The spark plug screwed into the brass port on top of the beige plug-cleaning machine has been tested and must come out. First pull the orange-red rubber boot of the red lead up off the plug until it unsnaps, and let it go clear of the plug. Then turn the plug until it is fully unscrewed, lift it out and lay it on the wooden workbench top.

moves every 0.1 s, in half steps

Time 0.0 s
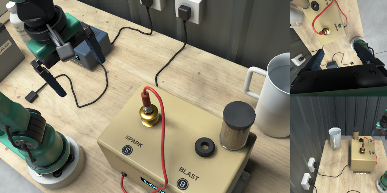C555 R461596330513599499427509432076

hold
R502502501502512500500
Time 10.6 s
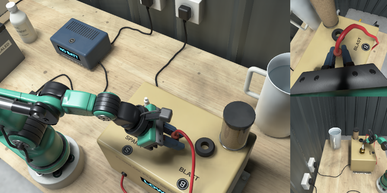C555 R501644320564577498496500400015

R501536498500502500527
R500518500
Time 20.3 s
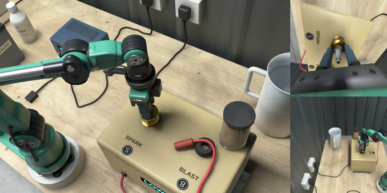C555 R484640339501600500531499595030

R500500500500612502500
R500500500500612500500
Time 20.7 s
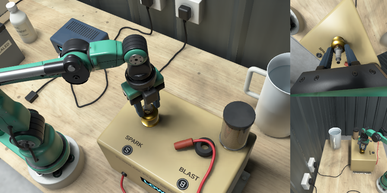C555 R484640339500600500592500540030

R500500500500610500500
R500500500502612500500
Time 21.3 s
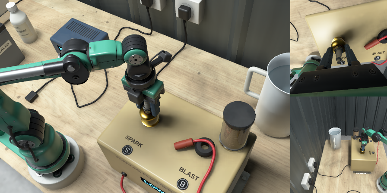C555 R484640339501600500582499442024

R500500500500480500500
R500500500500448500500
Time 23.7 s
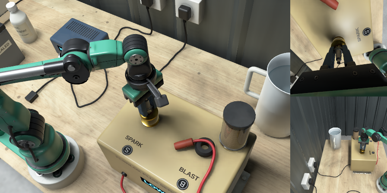C555 R484639339500600500434500425019

R499494502500386500500
R499494502500394500500
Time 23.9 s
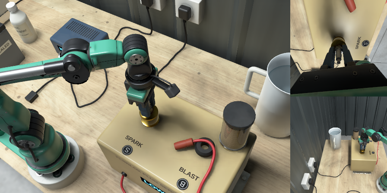C555 R484639339500600500471500404019

R499494502500434500500
hold
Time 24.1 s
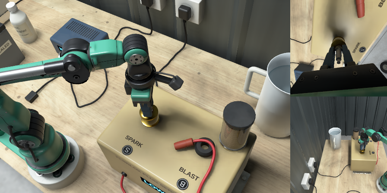C555 R484639339500600500490500401019

hold
hold
R498498500502500500511
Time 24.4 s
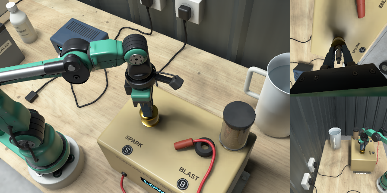C555 R484639339500600500490500401019

R498500500502504500500
R498500500500524500500
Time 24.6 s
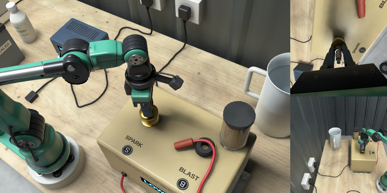C555 R484639339501600500489500401019

R498500500500550500500
R498500500500580500500
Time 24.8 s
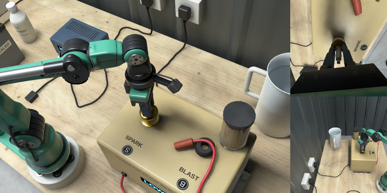C555 R484639339501600500472500404019

R499500502500600500500
R499500502500610500500
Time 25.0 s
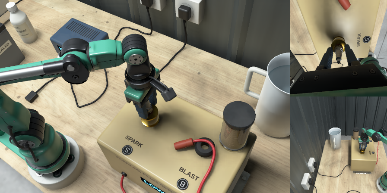C555 R484639339501600500440500420030

R500500500502612500500
R500500500502614500500
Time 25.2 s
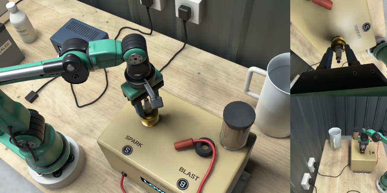C555 R484639339501600500413501451030

R500500500500614502500
R500500500500610502500
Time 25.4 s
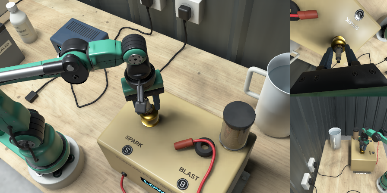C555 R484639339500600500400500492030

R500500500500610500500
R500500500500612500500
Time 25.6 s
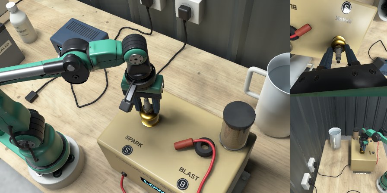C555 R484639339500600500405500532030

R500500500500614500500
R500500500502610500500
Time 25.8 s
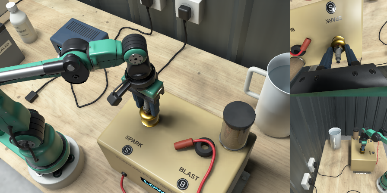C555 R484639339500600500426500568030

R500500500502612500500
R500500500500612502500
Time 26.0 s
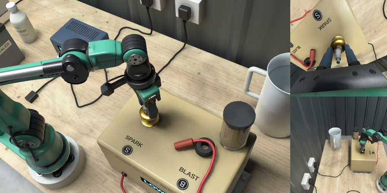C555 R484639339501600501461500592030

R500500500500610502500
R500500500500612500500
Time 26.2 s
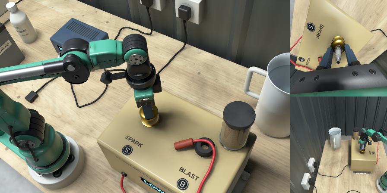C555 R484639339500600500500500600030

R500500500500614500500
R500500500500610500500
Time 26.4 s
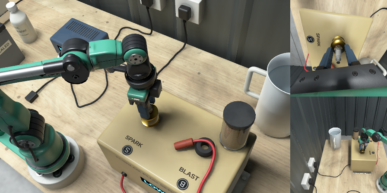C555 R484639339500600500541500591030

R500500500500612500500
R500500500502614500500
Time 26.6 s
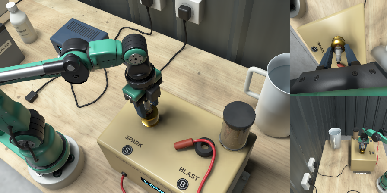C555 R484639339500600500574500567030

R500500500502612500500
R500500500500612500500
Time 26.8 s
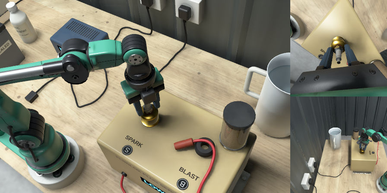C555 R484639339501600501595499530030

R500500500500612502500
R500500500500610502500
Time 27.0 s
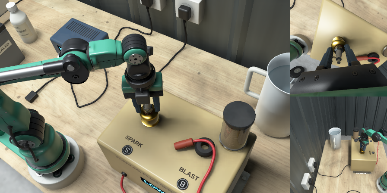C555 R484639339500600500599500489030

R500500500500602500471
R500500500500566500500
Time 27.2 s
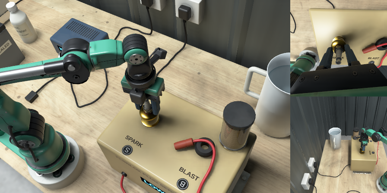C555 R484639339500600500588500452030

hold
R500500500500482500500
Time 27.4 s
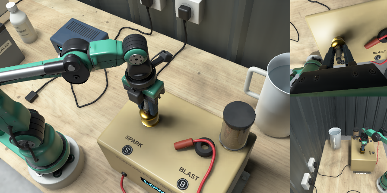C555 R484639339500600500582500442021

R500500500500448500500
R500500500500420500500
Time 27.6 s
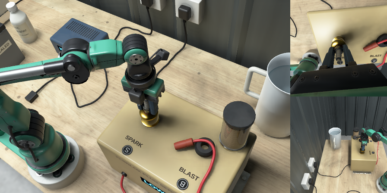C555 R484639339500600500591500458021

R500498500500398500500
R500498500500392498500
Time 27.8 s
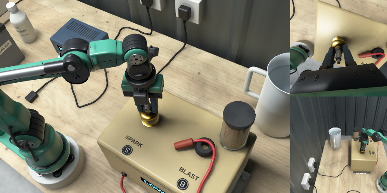C555 R484639339500600500600500494021

R500498500500388498500
R500498500500388500500
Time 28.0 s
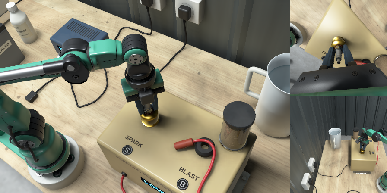C555 R484639339500600500594500535021

R500498500500390500500
R500498500500390498500
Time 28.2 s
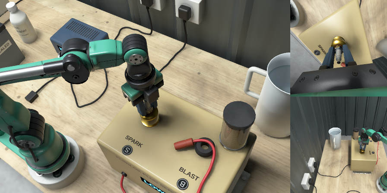C555 R484639339500600500572500569021

R500498500500386498500
R502498500500388500500
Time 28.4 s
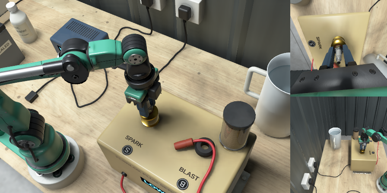C555 R484639339500600500537500593021

R502498500500388500500
R502498501500388498500
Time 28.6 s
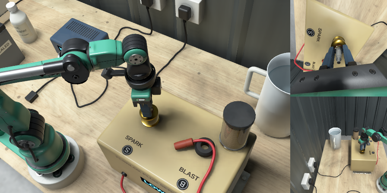C555 R484639339500600500497500600021

R502496501500388498500
R502496501500390498500
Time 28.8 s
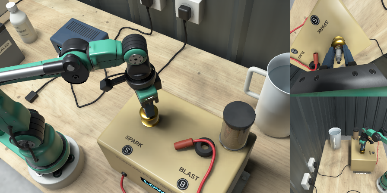C555 R484639339500600500456500590021

R500496502500388498500
R500496502500386498500
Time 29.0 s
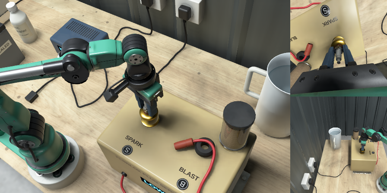C555 R484639339500600500424500565021

R500496502500388500500
R500496502500390500500
